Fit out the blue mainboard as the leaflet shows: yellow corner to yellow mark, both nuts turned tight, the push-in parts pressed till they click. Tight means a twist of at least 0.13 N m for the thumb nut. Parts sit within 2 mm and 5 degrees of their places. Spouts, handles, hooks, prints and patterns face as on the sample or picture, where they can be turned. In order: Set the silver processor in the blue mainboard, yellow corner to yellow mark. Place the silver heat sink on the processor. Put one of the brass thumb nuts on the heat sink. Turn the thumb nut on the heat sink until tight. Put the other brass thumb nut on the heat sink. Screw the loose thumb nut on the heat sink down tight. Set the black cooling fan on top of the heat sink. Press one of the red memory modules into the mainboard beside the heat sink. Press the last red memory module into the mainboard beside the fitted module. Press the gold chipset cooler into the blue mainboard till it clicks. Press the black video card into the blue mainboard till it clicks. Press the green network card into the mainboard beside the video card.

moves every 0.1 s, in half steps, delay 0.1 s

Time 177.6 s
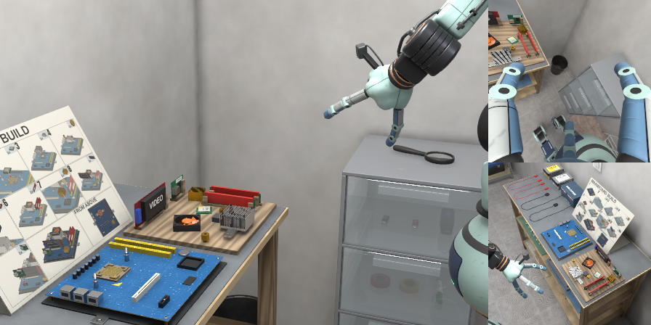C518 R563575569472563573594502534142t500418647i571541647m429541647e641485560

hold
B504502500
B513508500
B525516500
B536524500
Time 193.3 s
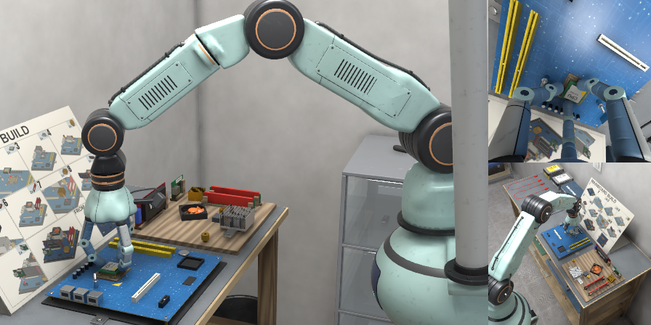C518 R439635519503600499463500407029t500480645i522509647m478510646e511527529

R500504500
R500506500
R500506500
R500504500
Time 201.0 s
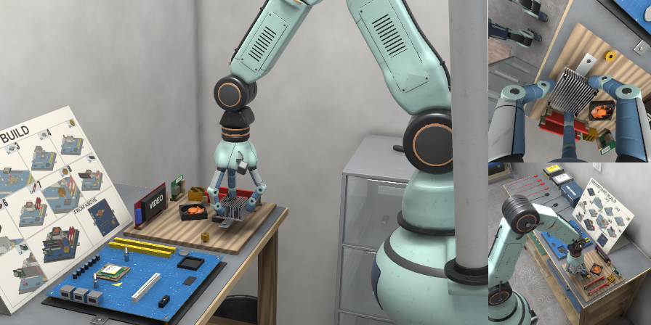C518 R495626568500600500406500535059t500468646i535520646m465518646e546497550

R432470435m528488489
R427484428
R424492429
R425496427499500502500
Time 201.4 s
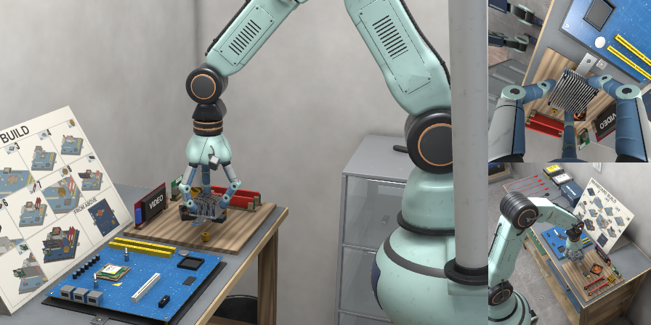C518 R480621554501600501406501535059t500468646i535520646m466519646e543497545

R425498427
R424498429
R424500429t500518493i471486489m529488489
R425500427
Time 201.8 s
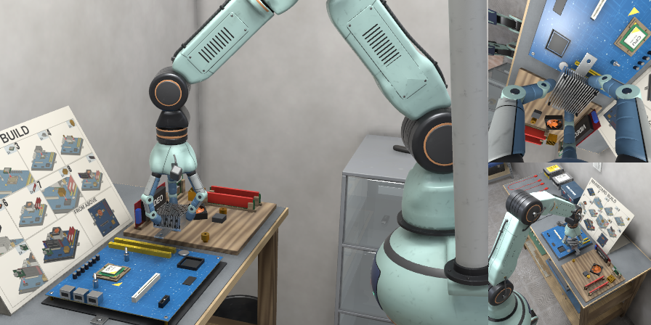C518 R463620539501600501406500535059t500468646i535520646m466519646e534503539

R425498427
R429498432
R433500436
R445506448i470487489
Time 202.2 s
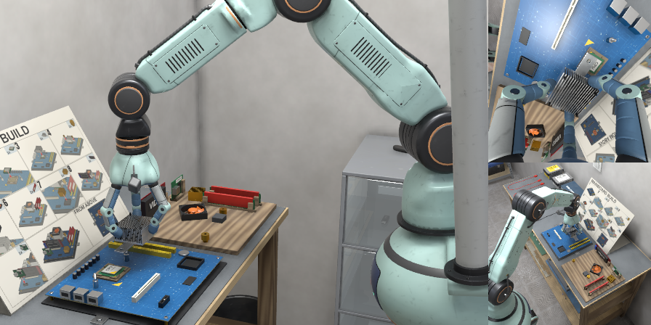C518 R447620524501600501406500535059t500468645i535520646m466519646e523512533

R456512459
R473522473
R486526486
R495518496
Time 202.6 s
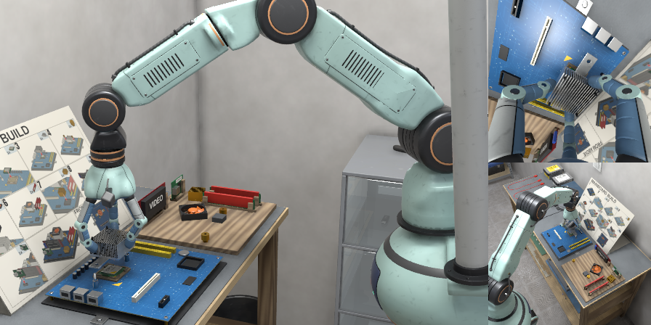C518 R439624516501600500406500535059t500468645i535520646m466519646e516521528

hold
hold
hold
hold
R499500502
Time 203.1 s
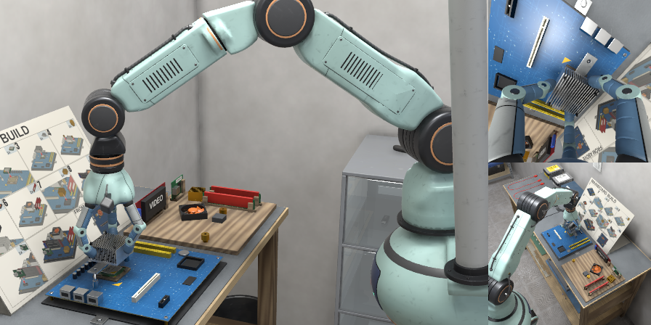C518 R439626516500600500406500535059t500468645i535520646m466519646e515522528

R497502503500500503500
R497504503
R500504503
R499502502t500517494i469488489m530489490
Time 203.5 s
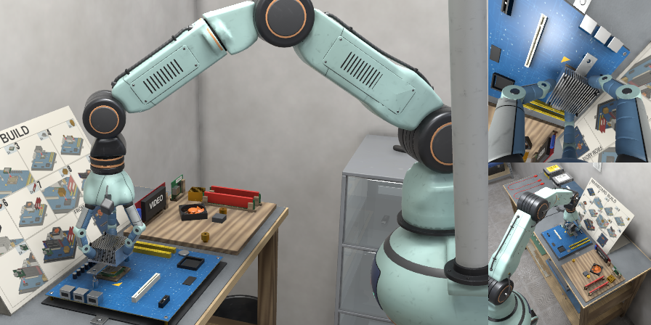C518 R438626516499600500406499535059t500468645i535520646m466519646e515522528

hold
hold
hold
R501500498500498500500
hold
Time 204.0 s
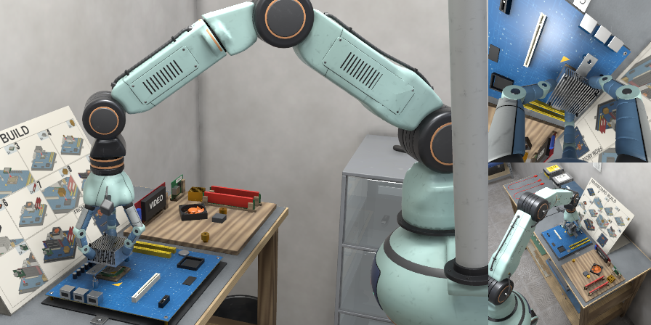C518 R438627516499600500406499535059t500469645i535521646m465520646e515522528

R501502498m531489488
R500506500
R500508500
R500508500
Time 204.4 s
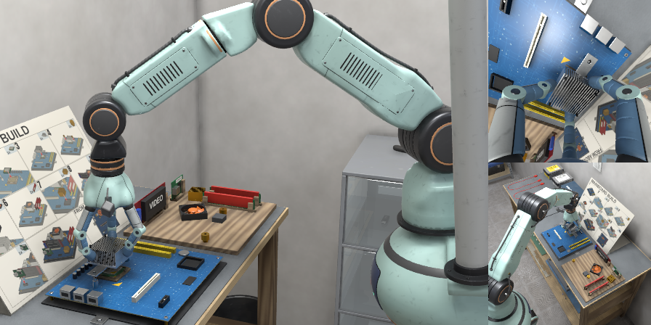C518 R439628516499600500406499534059t500469645i535521646m465520646e515523528

R500506500
R502508501
R502508501
R500508500
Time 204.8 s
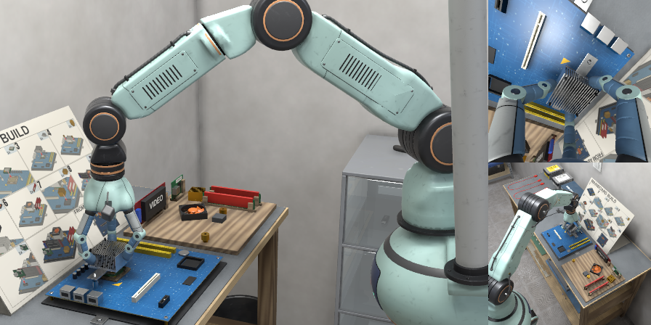C518 R439630516499600500406499534059t500469645i535521646m465520646e514524528

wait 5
R500502500t500512496i476490492m523490492
Rt500504499i492496499m509497499
Rt500499500i501500500m499501500
Rt500497500i502501500m498502500
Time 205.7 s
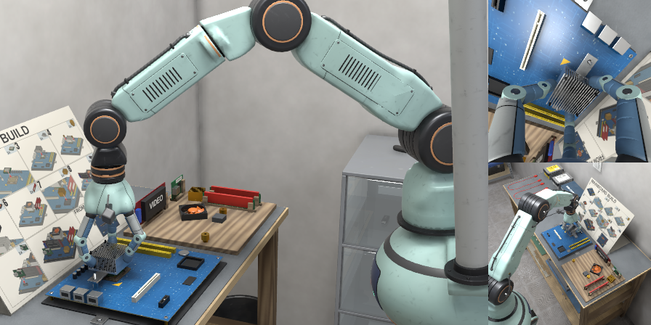C518 R439631516499600500406499534060t500469645i536521646m465520646e514524528

Rt500495500i503502500m496502500
Rt500488501i505504500m494503500
Ri505503500
Ri501500500m499500500
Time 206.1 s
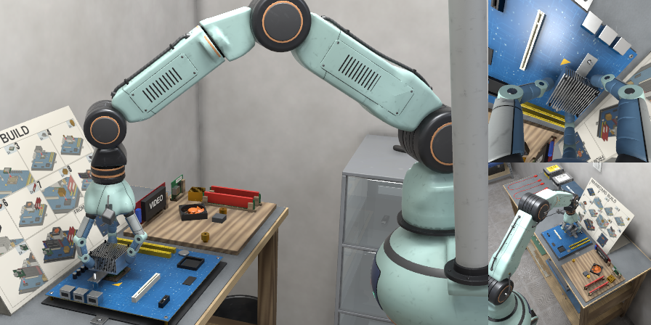C518 R439631516499600500406499534070t500462646i539523646m461523647e514524528

Ri498498500m502499500
hold
R500496500
R500484500
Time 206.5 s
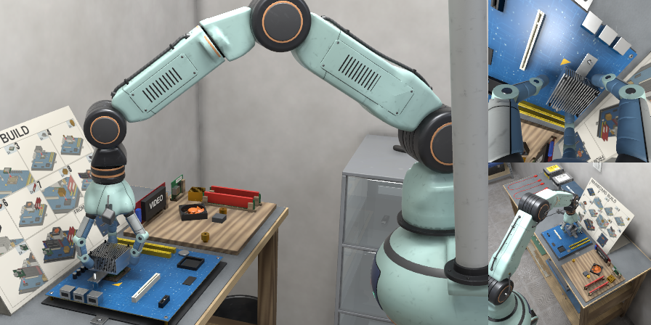C518 R439631516499600500406499534075t500455647i540523647m460523647e514524528

R500474500
R500468500
R500468500
R500478500
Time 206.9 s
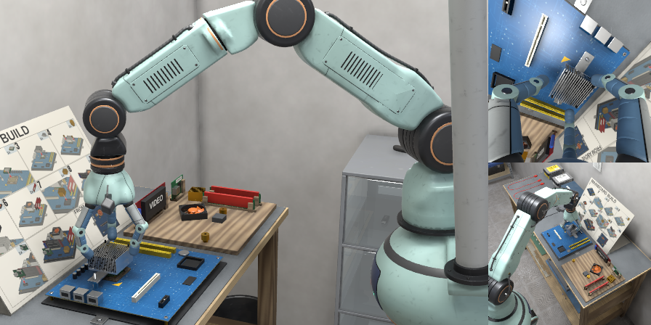C518 R438625516499600500406499534075t500455647i539523647m461523647e515522528

R500492500500500497500
R500500500
hold
hold
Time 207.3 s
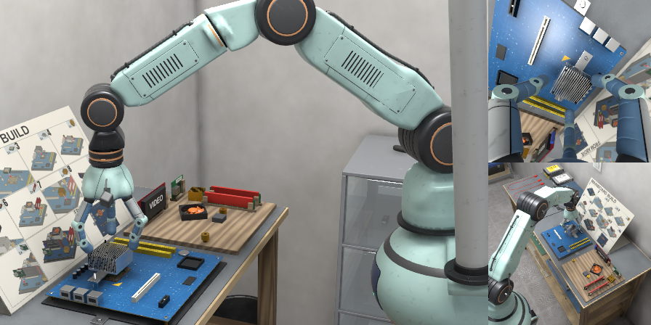C518 R438623516500600500406500534075t500455647i539523647m461523647e516521528

hold
R511488512500490500500t500512500i490494500m510494500
R527476524500480500500
R544478541500470500500t500512500i490494500m511494500
R557490554500462500500t500512500i489494500m511494500
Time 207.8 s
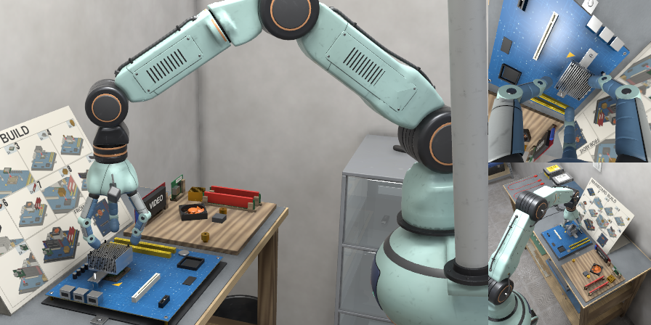C518 R441621518500600500404500527059t500464647i533519647m467519647e518518529

R563498559500454500500t500512500i489494500m511494500
R563500559503448500500t500505500i490495500m509495500
R562500557503446500500t500504500i495497500m505497500
R560500556501446498500t500504499i496498498m504498498
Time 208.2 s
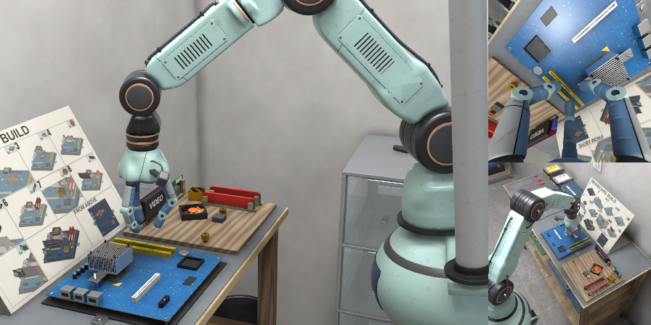C518 R454620530499600500400499494032t500477647i521512647m479512647e527508535

R560504556501446498500t500512496i488493494m513493494
R562508557501446498500t500504499i494497498m506497498
R562514557501448498500t500507497i490494496m510494496
R559522555501450498500t500494502i506503503m493503503
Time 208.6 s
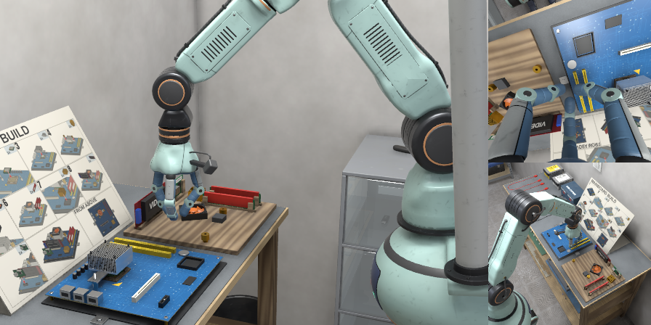C518 R468621543499600500411499455013t500485644i512507643m488507643e535502540

R549534547501458498500
R538544536501466498500
R524548522501474498500
R510544510503484500500
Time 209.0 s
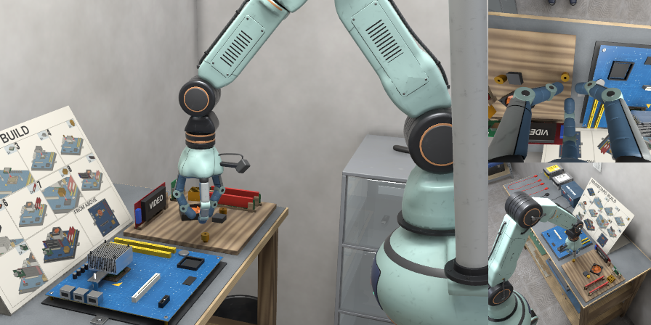C518 R479627553499600499429499429024t500479646i517510646m483509646e538501544

R502526504503492500500
hold
hold
R500510497
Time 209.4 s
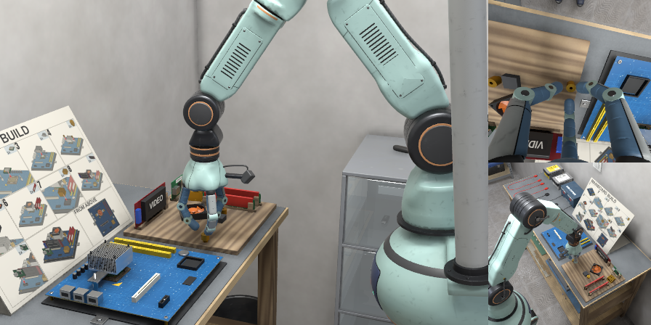C518 R480633554500600500435500424026t500479646i518510646m482510646e535503545

R498520496
R500522497498500499500
R500518500
R500510500
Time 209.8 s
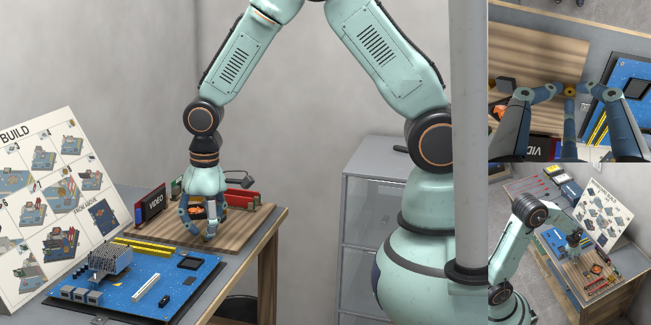C518 R480637554500600500435500424026t500479646i518510646m482510646e532505546

hold
R500500500
hold
Rt500504500i497498500m504498500
hold
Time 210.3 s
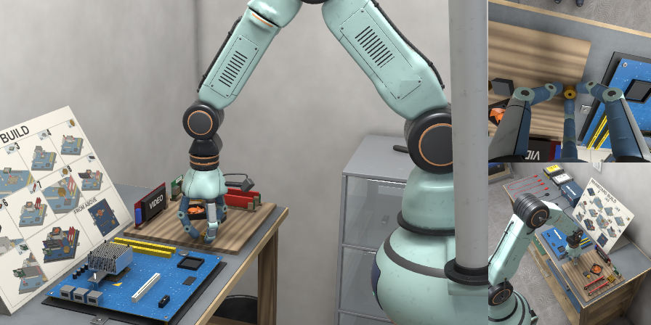C518 R480638554500600500435500424026t500479646i518510646m482510646e532506546

R499500502t500504500i496498500
Rt500504500i496498500m504498500
Rt500504500m504498500
Rt500504500i496498500m504498500
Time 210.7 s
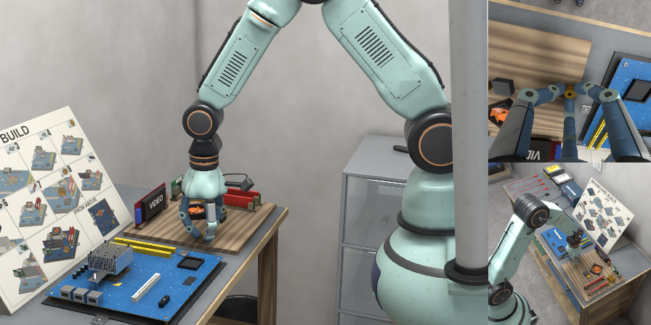C518 R480638554500600500435500424016t500484646i514508646m486508647e532506546

Rt500501499i498499499m502499499
Rt500504497i493496496m506497496
Rt500508496i489494494m511494494
Rt500509496i488493493m512493493
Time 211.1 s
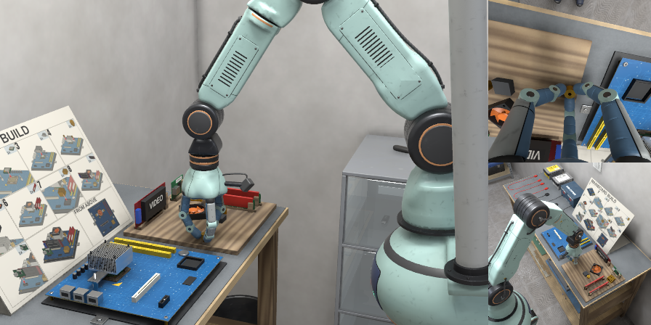C518 R480638554500600500435500424013t500485646i513507646m487507646e532506546

hold
hold
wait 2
R500498500
R500482500
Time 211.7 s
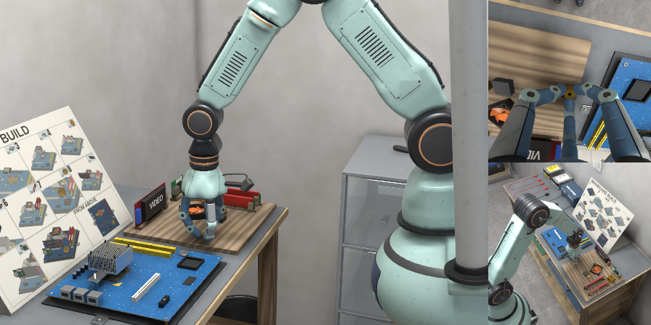C518 R480638554500600500435500424012t500486646i513507646m488507646e532506546

R497464497500498500500
R484448487499494502500
R468442476500488500500
R445450463500482500500
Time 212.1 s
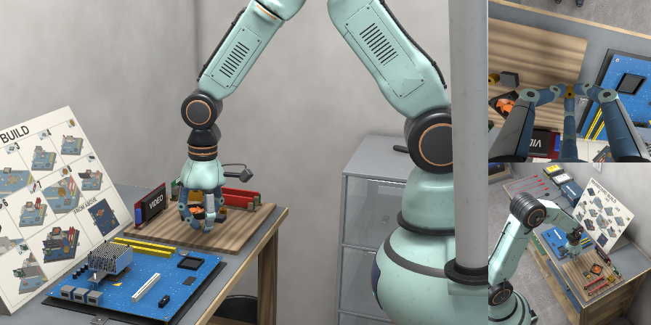C518 R478631553500600500437499423012t500486646i513507646m488507646e535503545

R425464453500480500500
R416482445500478500500
R413492443500476500500
R417498444500478500500
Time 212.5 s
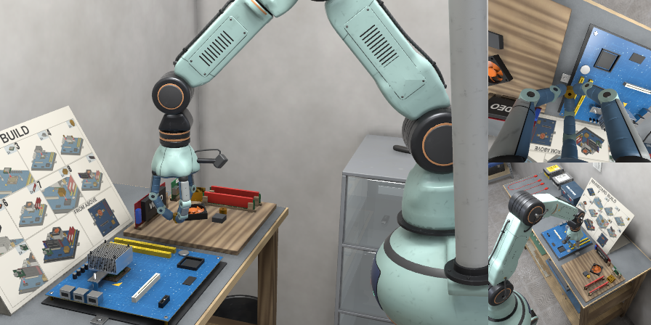C518 R464623543500600500449500414012t500486646i513507646m488507646e531505541

R423500449500482503500
R434506457500486503500
R448514466499488502500
R468524479
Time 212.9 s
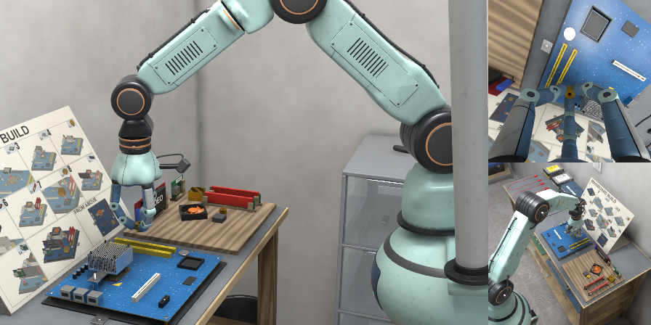C518 R447623533500600500461500408012t500486646i513507646m488507646e521514536

R485528490499496502500
R495518496
hold
hold
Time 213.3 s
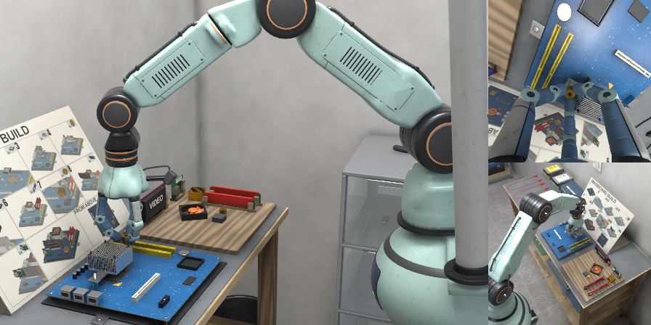C518 R442628529500600500465499406012t500486646i513507646m488507646e517519534

hold
R499502502503500497500
R498504499503500493500
R497506497
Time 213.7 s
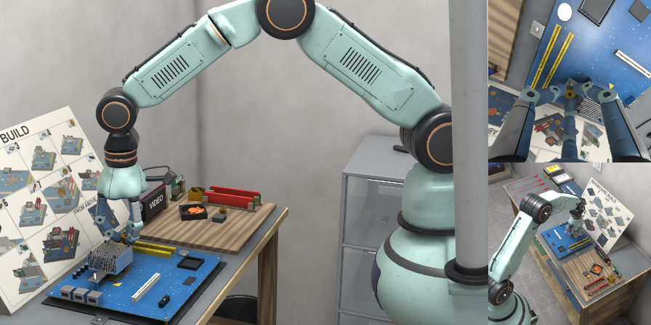C518 R442628530501600501465501406012t500486646i513507646m488507646e516520534

R498506499500500497500
Rm510494494
hold
hold
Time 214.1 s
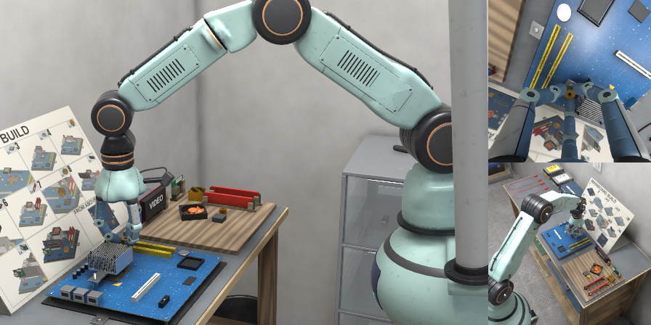C518 R442629529503600501465502406012t500486646i513507646m488506646e515522534

R498502499
R500504497500500497500
R500506497
R500508500
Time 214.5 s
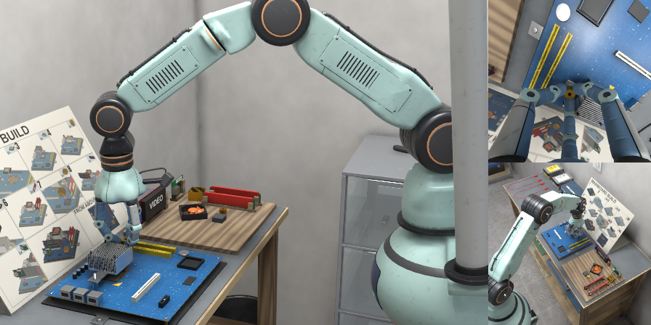C518 R442630529504600501465502406012t500486646i513507646m488506646e514522534

R500510500
R500510500
R500506500
hold
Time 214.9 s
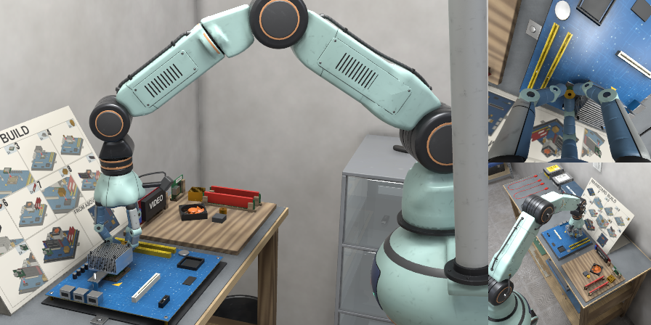C518 R442631529504600501465502406012t500486646i513507646m488506645e514524534

hold
Rt500504498i494496497m505498498
Rt500499500i500500501m501500500
Rt500498500i502501500m498501500
Rt500497500i503502500m498501500
hold
Rm499501500
Ri501501500
Rm499501500
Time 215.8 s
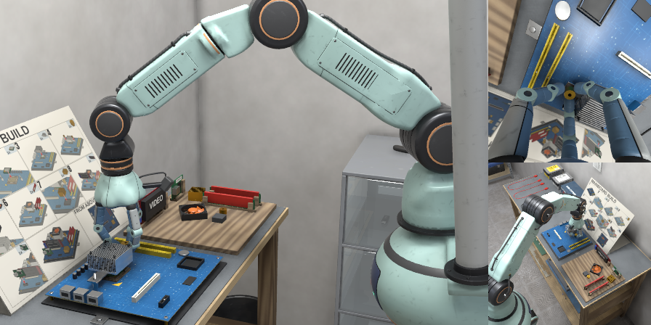C518 R442632529505600501465502406018t500482646i515508646m486508646e514524534

R500490500
R500472500i501501500
R500470500
R500484500t500499500m499501500
Ri501501501
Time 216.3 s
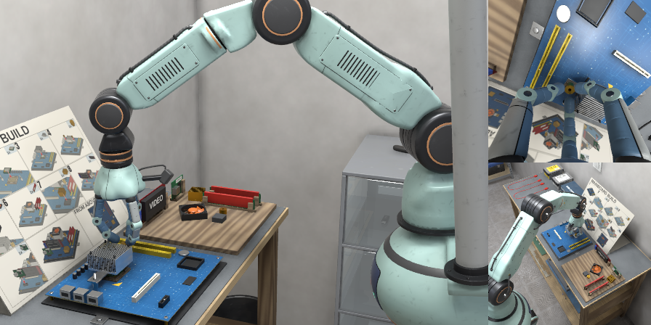C518 R442627529504600501465502406020t500482646i516509646m485508646e515522534

Rm499501501
hold
R501498498497500503500t500504501i496498500m503498501
R503496500498500509500m504498500
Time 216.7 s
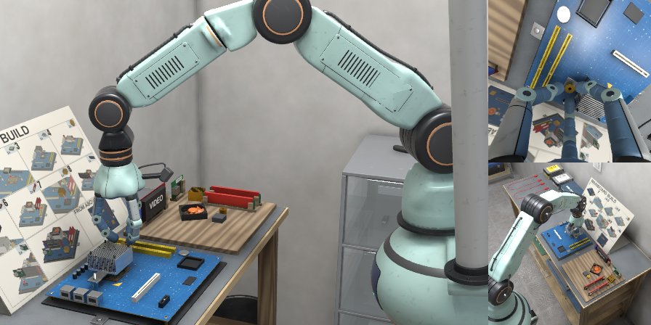C518 R442627529504600500465502406022t500481646i517510647m483509647e515522534

R502494501499480507500t500504500i495497500m505497500
R500496500500444503500t500506500i495497500m505497500
R500500500502418501500i495497500m505497500
R500502500502408501500t500504498i495497497m506497497
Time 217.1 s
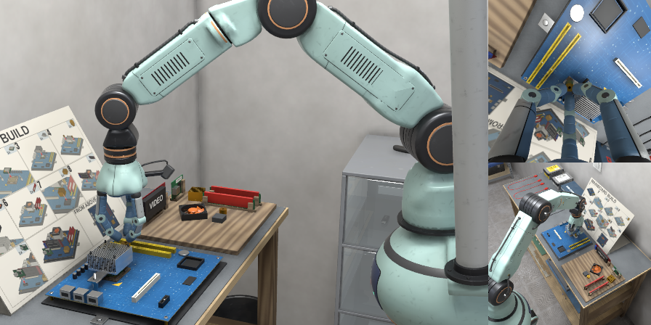C518 R442626529500600500491500400009t500488647i511506647m489506647e517519534

R500500500500406500500t500514493i482490489m518490489
R500500500500406500500t500501500i499500500m501500500
R500504500500428500500
R500512500500464500500
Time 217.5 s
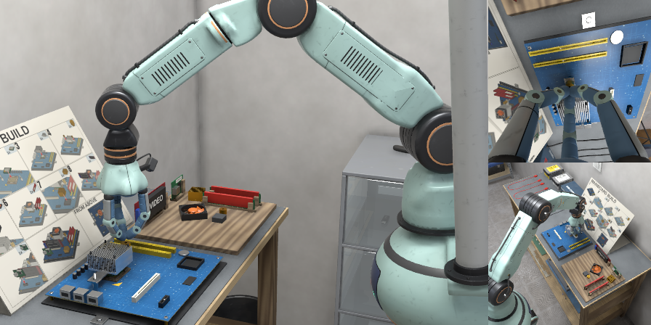C518 R442626529500600499556500417000t500492646i507504645m493504646e517519534

R500518500
R500520500
R500516500500524500500
R500516500500564500500m499500501
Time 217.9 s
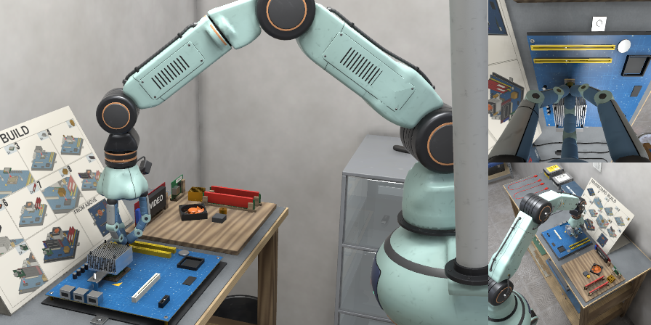C518 R442628529500600499562500421002t500491646i508504646m492504646e516520534

R500516500500594500500i500501501
R499516502498606499500i501501502
R499516502498608499500i501502502m499501502
R499516502500608497500m498501502
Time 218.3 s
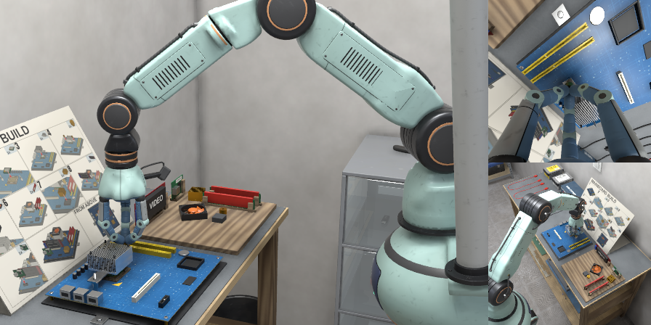C518 R442628529499600499509499400002t500491647i508503645m493504646e516520534

R500516500500606497500
R502516501498606499500i501503503m498502502
R502516501498606499500
R502516501498606499500i501504503m498502502
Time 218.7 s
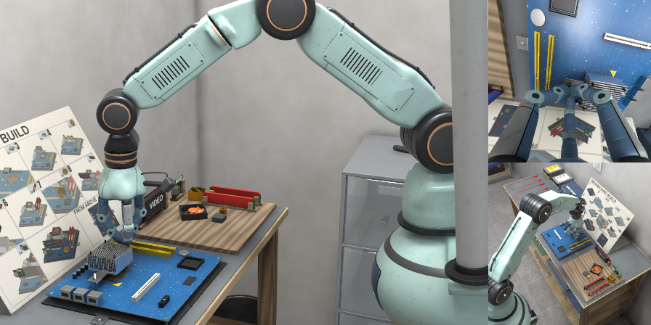C518 R442628529499600499429499429001t500490647i507503646m492504646e516520534

R500516500498606499500i502504503m498502502
R500516500498608499500i502505503
R500516500498606499500i503505503m498503502
R501516498498606499500i503506503
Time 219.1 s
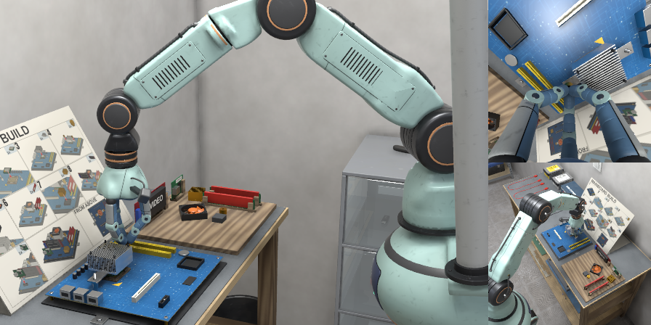C518 R442628529499600500400499499001t500490647i507503646m492504646e516520534

R501516498497606497500i504506503
R500516500497606497500m498503502
R500518500498606499500i505506502
R500518500498606499500
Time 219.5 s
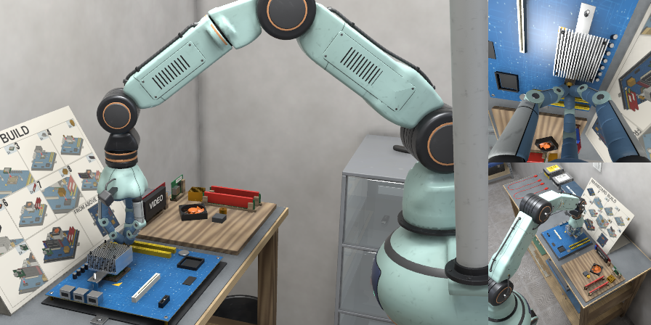C518 R442628529499600499428500569002t500490647i507504646m492505646e516520534

R500516497498608499500i505506503
R498516499498606499500
R498516499498606499500m497502503
R498516499498606499500i505506503
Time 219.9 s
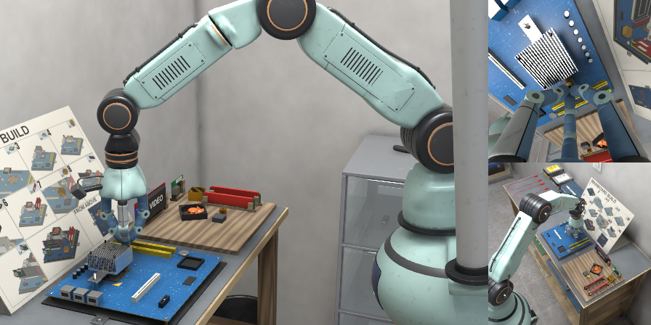C518 R443628529500600500497500600002t500491647i507505646m492505646e516520534

R498516499497606500500
R497516500497606500500m496502503
R497516500498608499500i505505503m496501503
R499516502498606499500
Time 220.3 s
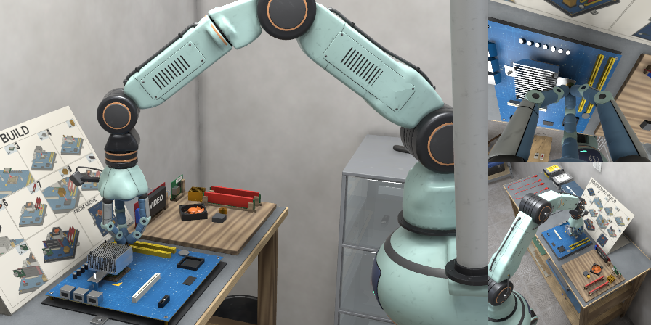C518 R442628529500600499568501573003t500491647i508505646m493506646e516520534

R499512502500582500500
R499500502500542500500m495500503
R500492500i505504503
R500488500i502500501
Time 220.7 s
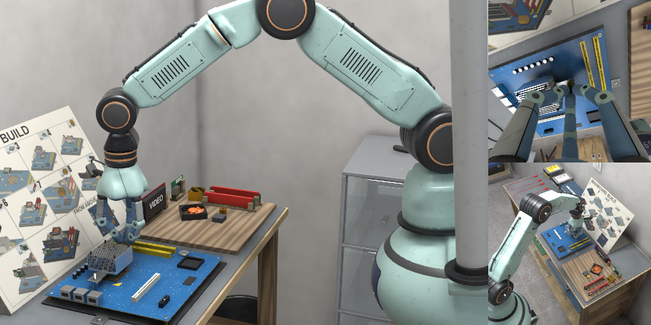C518 R442628529500600499594500535007t500491647i511509649m491506648e517520534

R500488500i497496498m500499499
R500494500m503499498
Rm503499498
hold
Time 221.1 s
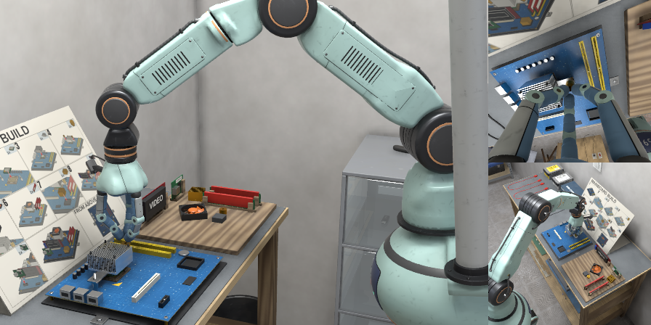C518 R442626529500600500594500534005t500491647i509506647m491505648e517519534

Ri499499499m501500499
hold
R502504501501500498500
R502504501501476498500
R500504500501434498500
R500502500500402500500
